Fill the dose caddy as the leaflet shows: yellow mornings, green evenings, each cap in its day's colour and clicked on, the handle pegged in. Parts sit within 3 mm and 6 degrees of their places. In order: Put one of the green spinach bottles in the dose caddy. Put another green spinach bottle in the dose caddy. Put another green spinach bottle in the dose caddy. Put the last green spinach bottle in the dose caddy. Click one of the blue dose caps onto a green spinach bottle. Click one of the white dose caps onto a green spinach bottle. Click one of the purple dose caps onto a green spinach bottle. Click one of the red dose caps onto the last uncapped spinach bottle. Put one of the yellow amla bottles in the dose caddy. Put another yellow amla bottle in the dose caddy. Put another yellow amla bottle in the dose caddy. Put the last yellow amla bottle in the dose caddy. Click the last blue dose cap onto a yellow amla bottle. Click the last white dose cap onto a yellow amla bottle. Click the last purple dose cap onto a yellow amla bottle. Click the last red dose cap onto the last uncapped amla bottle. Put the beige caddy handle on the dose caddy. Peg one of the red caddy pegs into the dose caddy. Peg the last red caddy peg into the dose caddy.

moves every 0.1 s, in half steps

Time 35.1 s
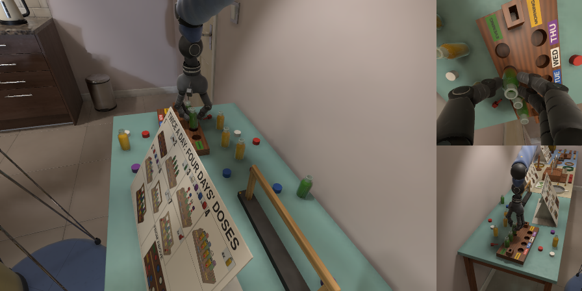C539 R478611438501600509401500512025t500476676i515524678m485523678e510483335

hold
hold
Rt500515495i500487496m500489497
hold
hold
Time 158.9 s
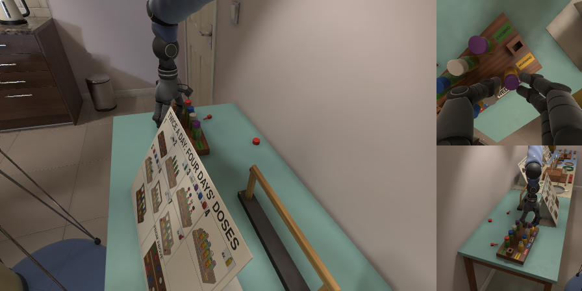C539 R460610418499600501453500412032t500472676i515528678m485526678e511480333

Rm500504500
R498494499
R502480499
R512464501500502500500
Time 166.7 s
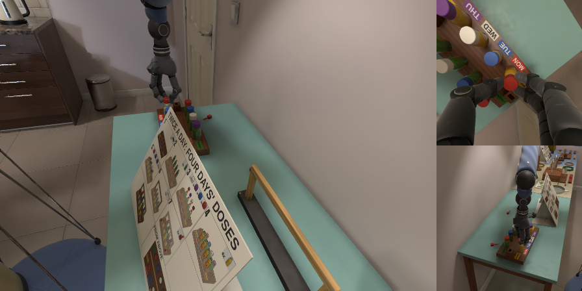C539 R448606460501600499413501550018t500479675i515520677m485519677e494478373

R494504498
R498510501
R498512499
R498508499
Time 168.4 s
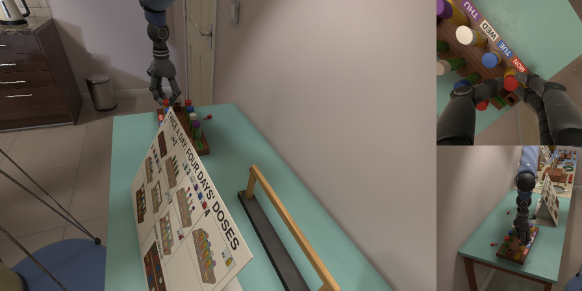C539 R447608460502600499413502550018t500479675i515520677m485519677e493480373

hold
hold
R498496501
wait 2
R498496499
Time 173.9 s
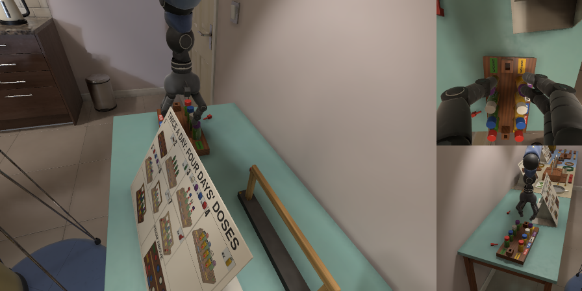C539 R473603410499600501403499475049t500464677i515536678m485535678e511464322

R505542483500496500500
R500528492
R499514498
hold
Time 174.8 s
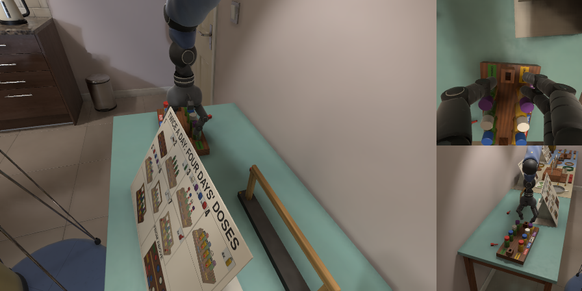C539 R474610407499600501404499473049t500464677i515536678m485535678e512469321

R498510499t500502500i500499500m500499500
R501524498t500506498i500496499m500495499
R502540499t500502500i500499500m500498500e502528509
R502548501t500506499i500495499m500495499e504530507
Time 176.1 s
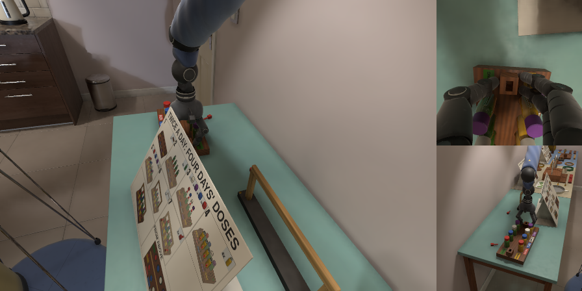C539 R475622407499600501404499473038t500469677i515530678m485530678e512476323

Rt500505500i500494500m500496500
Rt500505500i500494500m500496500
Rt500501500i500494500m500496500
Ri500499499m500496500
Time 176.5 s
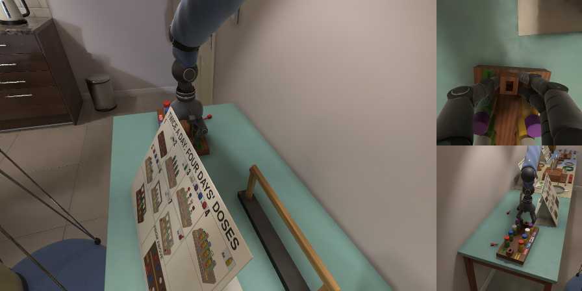C539 R475622407499600501404499473032t500471677i515525679m485526678e512476323

Rt500505498i500496498m500498499
Rt500514496i500490497m500493498
Rt500522493i500484495m500487496
R494496500t500523491i500482494m500485495
R488496499500502500500i500482494m500485495
R477496500500504500500
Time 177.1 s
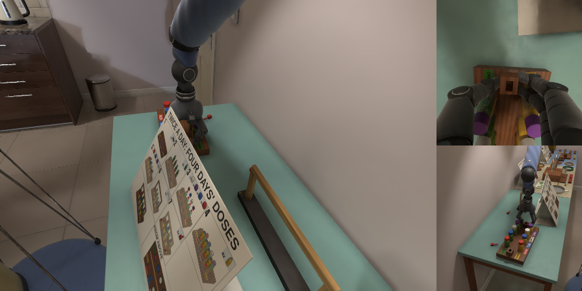C539 R475622407499600501403499474028t500473677i515524678m485524677e512477323

R465496499500508500500
R456496501500510500500
R452496502500510500500
R451496504500510500500
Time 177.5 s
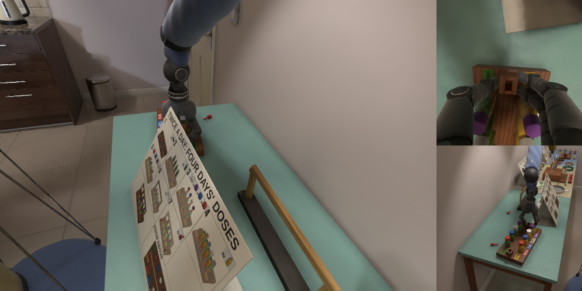C539 R468622406499600501402500481028t500472677i515523678m485522677e512478326

R456496503500510500500
R464496503500508500500i500485495m500489496
R470496503e497502512
R479496503499502502500
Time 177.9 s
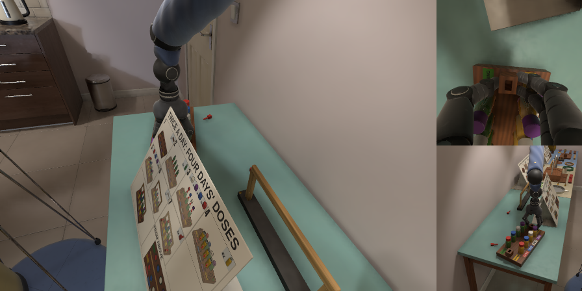C539 R462622406500600500401500487028t500472677i515523678m485522677e511479329

hold
hold
hold
R493494502t500512496i500492497m500495498
R493490502t500499500i500499500m500499500
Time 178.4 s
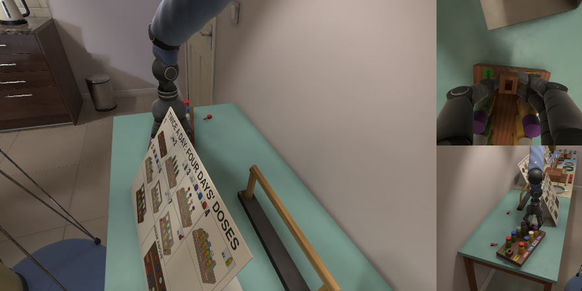C539 R461622407499600500401499488029t500472677i515524678m485523677e511479329

Rt500498500i500501500m500501500
Rt500498500i500503500m500503500
R498494499t500498500i500504500m500504500
Rt500494499i500510500m500509500
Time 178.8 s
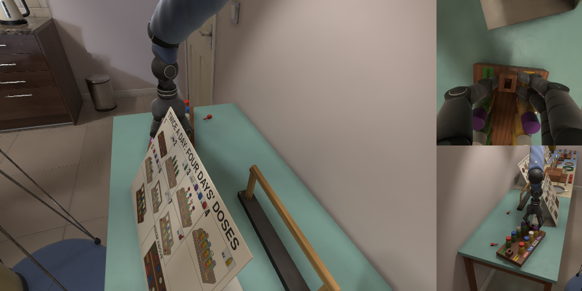C539 R461621407499600500401499487035t500468677i515526678m485525677e511478329

R498498499t500492499i500510500m500510501
Rt500496500
R498500501m500505501
hold
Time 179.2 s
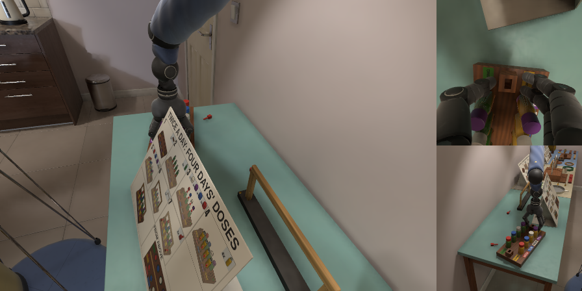C539 R461621407499600500401499487050t500462677i515535678m485534678e511478329

Rt500501500
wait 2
R502480499t500501500i500499500m500499500
R510462494t500507498i500495499m500495499
R531452483t500504500i500496500m500497500
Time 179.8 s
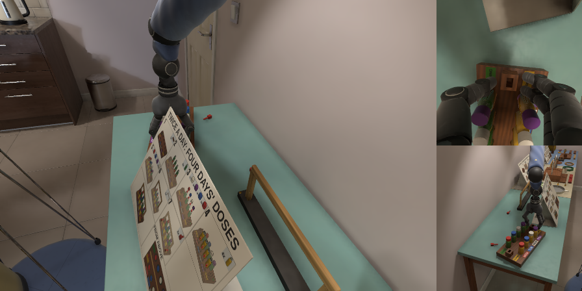C539 R462618406499600500401499487047t500464677i515535678m485534678e512476327

R551452470500498500500t500506499i500496499m500496499e506464436
R569456456499498502500t500512497i500490498m500490498e507466415
R576464447499496504500t500502500i500498500m500498500e506476406
R576468437499496504500t500507499i500494499m500494499e503480400
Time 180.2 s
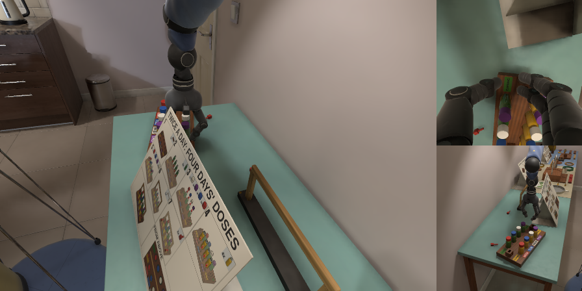C539 R474609399498600501401498486031t500474675i515528677m485527677e513468310

R569468431499494504500t500494502i500504501m500504501e501486399
R563466425498494506500e496486402
R557468422497494505500i500504501e493484399
R554464419497494505500m500502501e489484400
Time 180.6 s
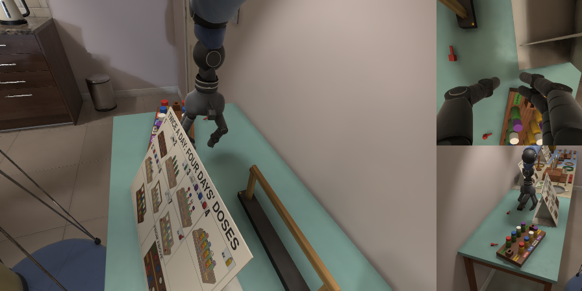C539 R491602382494600500402494481038t500469676i515530678m485529677e512464288

R550460418498494506500e484486401
R550460418497494503500t500499500e483486407
R552460420497494503500e480490416
R553460423497494505500e479490420
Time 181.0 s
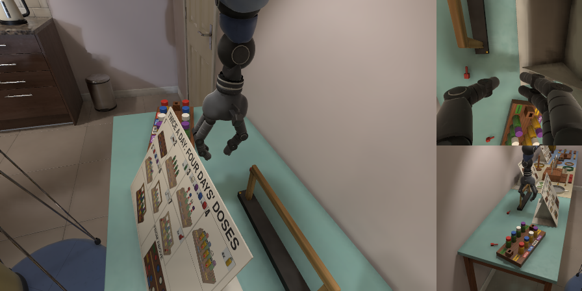C539 R503594364490600499403490476040t500468676i515530678m485530678e508461267

R555464421497492505500e479496429
R560470420497492505500e480498435
R560474420497494505500e480502441
R560480420497494505500e482506448
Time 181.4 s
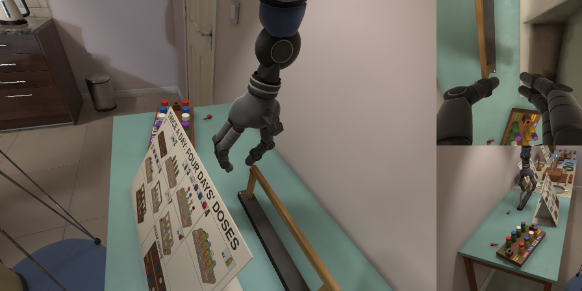C539 R516588346486599497405485471040t500468676i515530678m485530678e503461251

R560484420497494503500e483506454
R560490420498496501500e484506459
R557494422498498501500e485506463
R551496432498498501500
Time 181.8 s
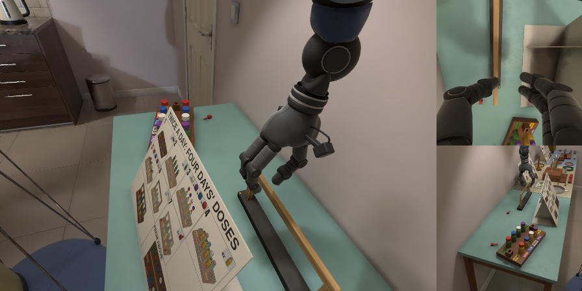C539 R528586331483599496407483469040t500468676i515530678m485530678e499462240

R541500445
R527502466
R513504481
R504502493
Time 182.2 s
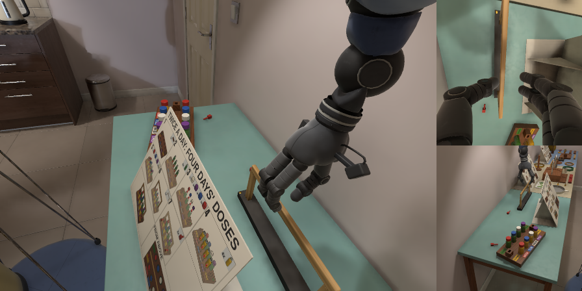C539 R536587320482598496407482468040t500468676i515530678m485530678e498463237

R499500498
hold
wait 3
R498496501
R498494501
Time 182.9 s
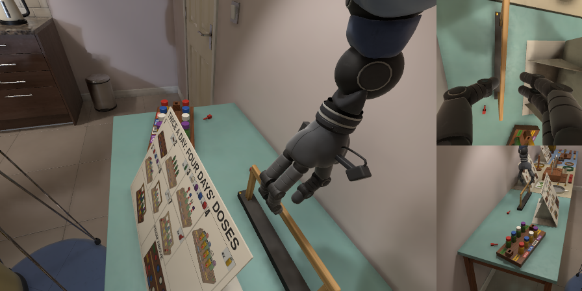C539 R537588319483598495407482468040t500468676i515530678m485530678e498464237

hold
hold
hold
R503510495t500504500i500496500m500495500
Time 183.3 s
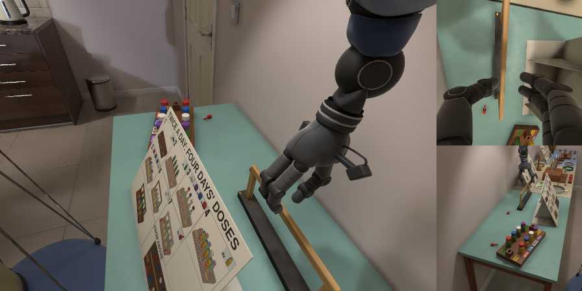C539 R537588320483598495407482468040t500468676i515530678m485530678e498463237

R510526486
R513536483501500498500t500504500i500496500
R512536487
R506532493t500508498i500494499m500494498
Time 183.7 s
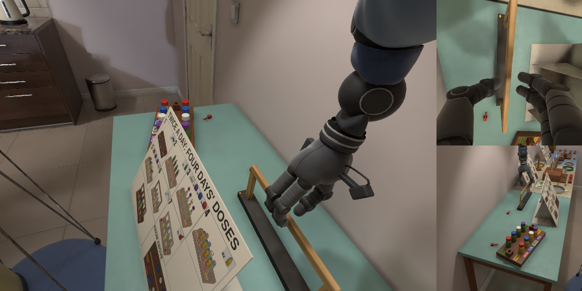C539 R540595317483598495407483468031t500472676i515526678m485526678e499467237

R499526498t500502500i500499500m500498500
R496514501t500506499i500495499m500495499
Rt500497501i500502501m500502501
hold
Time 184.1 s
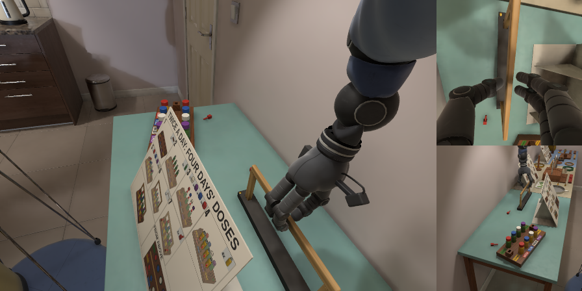C539 R540599316484599495407483468024t500476676i515523678m485523678e499468237

hold
Rt500504500i500495500m500496500
R498498499t500504500
Rt500504500m500495500
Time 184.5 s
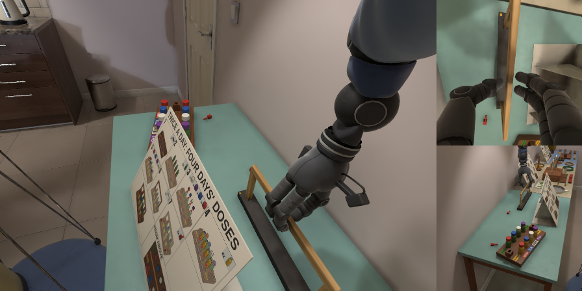C539 R540599316484599495407483468020t500478676i515520678m485520678e499468237

Rt500504500i500495500m500495500
Rt500504500i500495500m500495500
Rt500504500i500495500m500495500
Rt500504500i500495500m500495500
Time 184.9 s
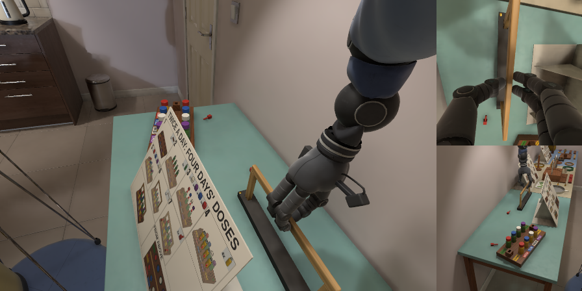C539 R540599316484599495407483468011t500482676i515515678m485515678e499468237

Rt500504500i500495500m500495500
Rt500499500i500499500m500499500
Rt500507497i500494497m500494497
Rt500515493i500489495m500489495
Rt500521490i500485493m500485493
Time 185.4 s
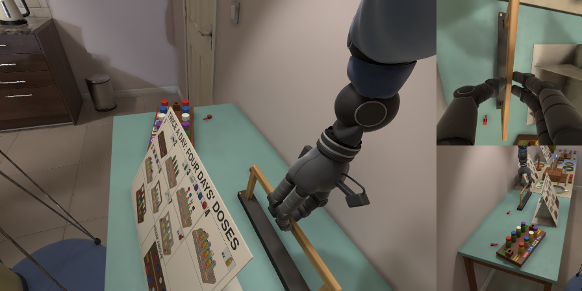C539 R540599316484599495407483468008t500483676i515513678m485513678e499468237

R496492501
R496488501i500485494
R498478501
R498464499
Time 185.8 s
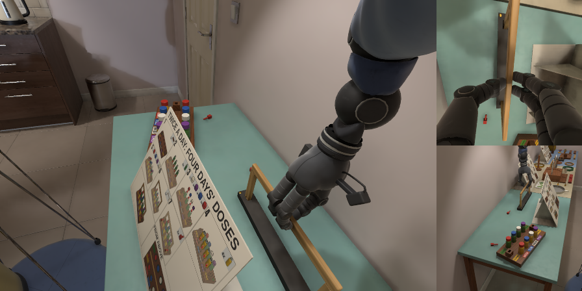C539 R540597316484599495407483468006t500484676i515513678m485513677e499468237

R489456512
R475456531
R463460555
R452460574500502500500
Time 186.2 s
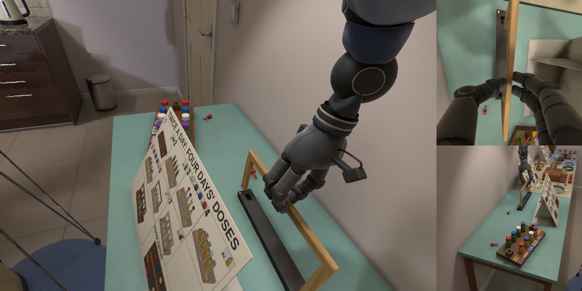C539 R536589322484599496407483468006t500484676i515513678m485513677e499465238

R443462584e517478546
R438464587500504500500e518476552
R440466588500504500500e518480556
R440470588500506500500e518484552
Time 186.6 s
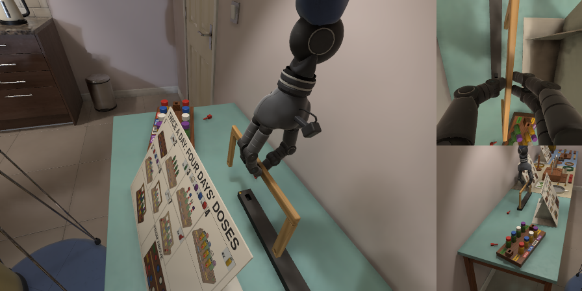C539 R524582341485599495406484470006t500484676i515513678m485513677e502460248

R440474588502506501500e518486558
R440476590502506501500e517486562
R440478590499506502500e518486567
R438480589500506500500e517490570
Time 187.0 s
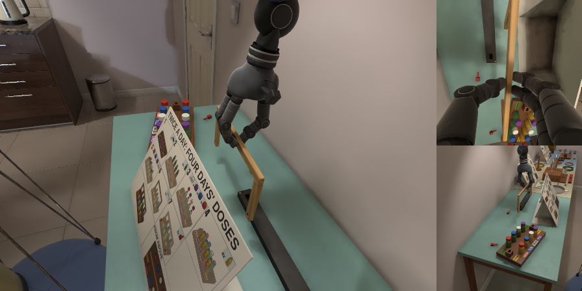C539 R511577360485599496405484475006t500484676i515513678m485513677e506456262

R438482589502506501500e514492572
R440484590502506501500e513492571
R440482590502506501500e512492575
R440480588502506501500e509494577
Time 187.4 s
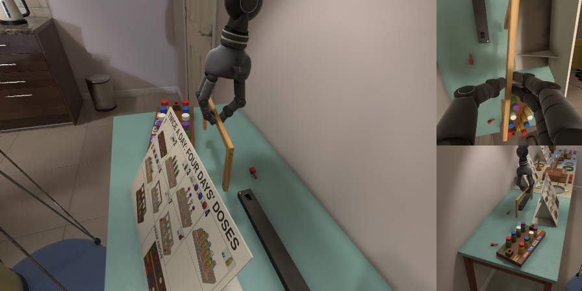C539 R498574380485599497403484479006t500484676i515513678m485513677e509452280

R440476588502506501500e505490576
R438476587502506501500e503490577
R438474589502506499500e500490581
R438478589501506498500e499494582
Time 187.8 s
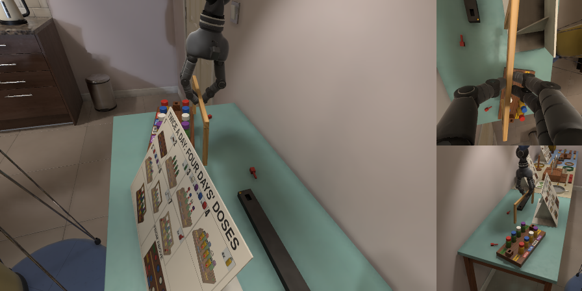C539 R485570399485599498403485483006t500484676i515513678m485513677e509449298

R440484590500506500500e496496586
R440490590502506501500e494500587
R440498590502506501500e491504591
R442506590502506501500
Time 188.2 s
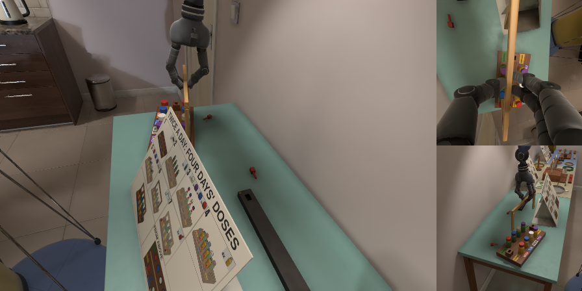C539 R473568418485599498402485488006t500484676i515513678m485513677e507448318

R442516590
R444526587502504499500
R451536576e487530583
R465544557e489530565
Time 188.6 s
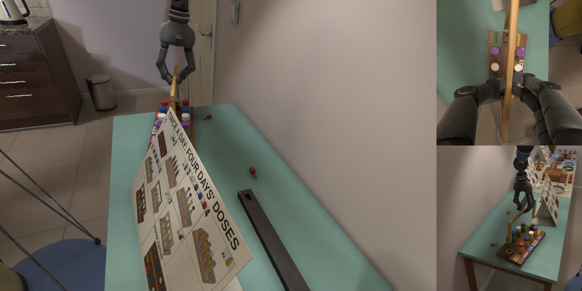C539 R461574437485599499402485491006t500484676i515513678m485513677e504452339

R477540533
R491526512
R496512501
R498506499
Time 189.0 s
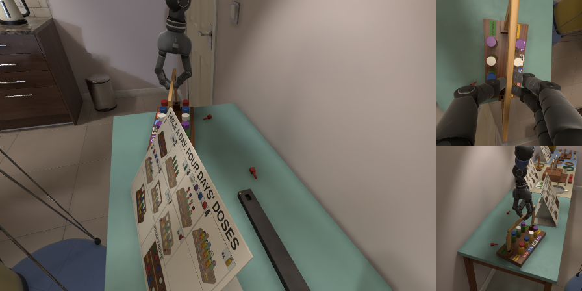C539 R458581441485599499402485491006t500484676i515513678m485513677e503456344

hold
R496500501
hold
hold
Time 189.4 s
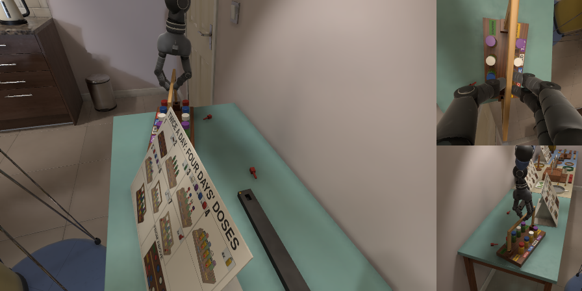C539 R458581441485599500402485490006t500484676i515513678m485513677e503457344

hold
hold
hold
R498498499
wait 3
R496500499500500492500
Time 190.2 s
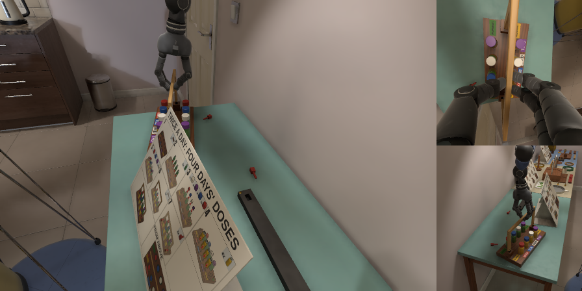C539 R458582441485599500402485490006t500484676i515513678m485513677e503457344

R494502500500500485500
R494500500499498487500
R496498501500500492500
R498498499500500494500
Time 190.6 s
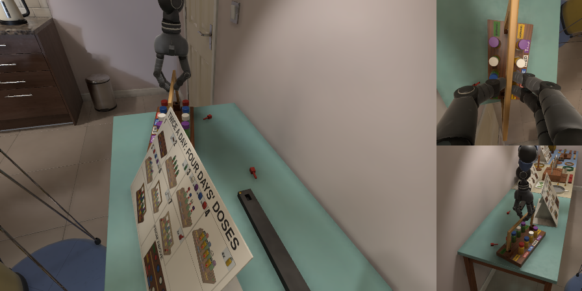C539 R458582441493600500401493490006t500484676i515513678m485513677e502455347

hold
R496498501501500498500
R496498501501500498500
hold
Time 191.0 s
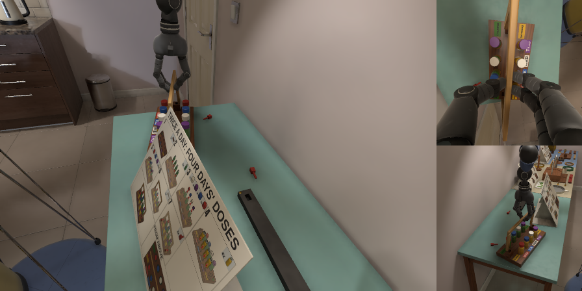C539 R458582441495600500401495490006t500484676i515513678m485513677e501455348

hold
R498500501
R498502501
R498502501
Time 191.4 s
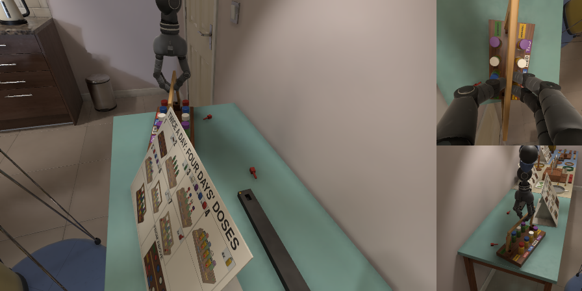C539 R458583441495600500401495490006t500484676i515513678m485513677e501455349

R496504501
R496508499
R496510499
R498508499
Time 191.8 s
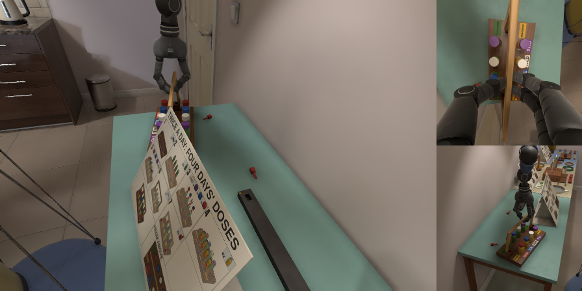C539 R458584441495600500401495490006t500484675i515513678m485512677e501456349

R498510499
hold
hold
R498494499
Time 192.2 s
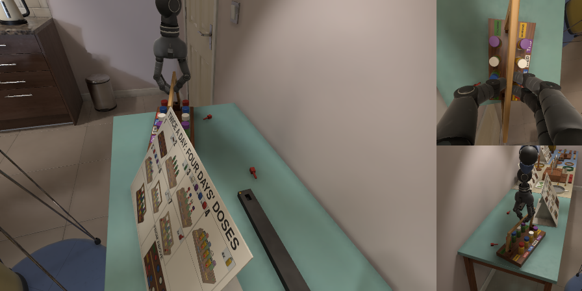C539 R458585441495600500401495490006t500485675i515513678m485513677e501457349

R498482499
R496480501
R496484501
R496490499
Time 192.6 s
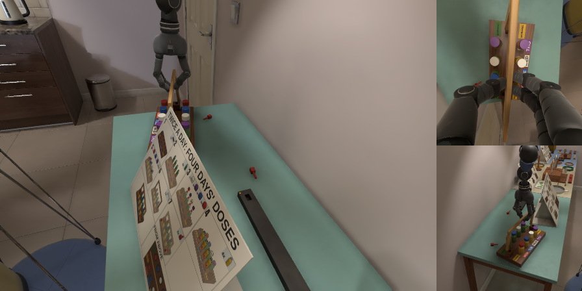C539 R458582441495600500401495490006t500484675i515513678m485513677e501455349

hold
hold
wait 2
R496502501t500518493i500484493m500485494e500502500
R494506498e499504502
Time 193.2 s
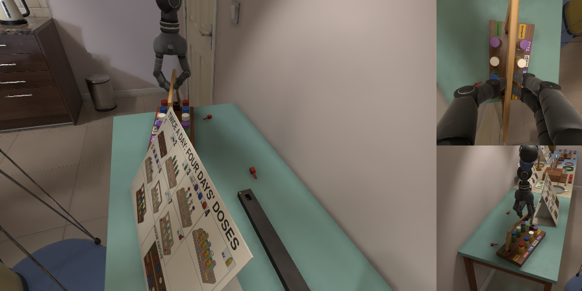C539 R458582441495600500401495490006t500484675i515513678m485513677e501455349

R496506499500502500500e502508501
R498506499e502508501
R498508499
R496510499
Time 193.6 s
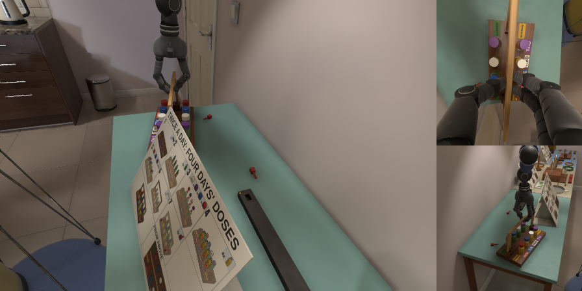C539 R458584441495600500401495491006t500484676i515513678m485513678e501455349

R496508501
R496510501
hold
R498510499
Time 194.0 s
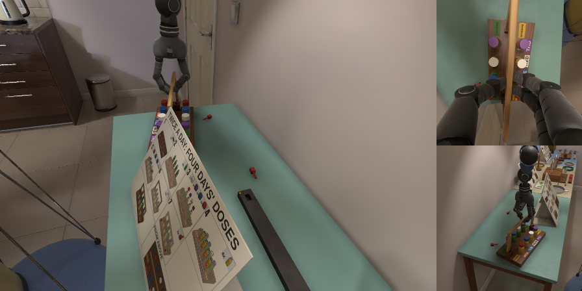C539 R458585441495600500401495491006t500485676i515513678m485513677e501456349

hold
hold
R496496499
R496484499
R496482501
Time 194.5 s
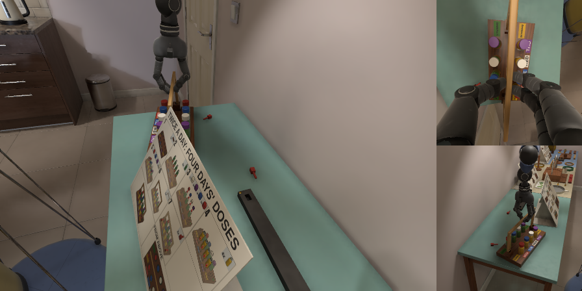C539 R458584441495600500401495491006t500484676i515513678m485513678e501455349

R496484501
R496490499
hold
hold
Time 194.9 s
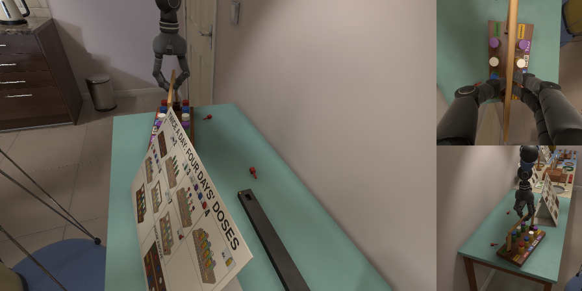C539 R458582441495600500401495491006t500484676i515513678m485513678e501454348

R498496501
hold
hold
R501498498499500504500
R503500497500500508500
